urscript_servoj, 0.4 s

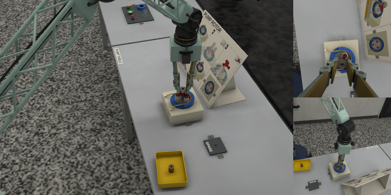R joints -33 55 78 0 47 135, 817 505 144, 0 0 -100, 98 -21 0, 29. Torso joints 207. Camera 437 -581 1140, 14 72 -68, 97 -22 -3
servoj([-0.5706, 0.9638, 1.3544, 0.0003, 0.8224, 2.3486])
rq_move(214)
set_torso([0.207])

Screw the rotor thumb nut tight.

servoj([-0.5709, 0.9632, 1.3558, -0.0010, 0.8208, 2.3507])
rq_move(196)
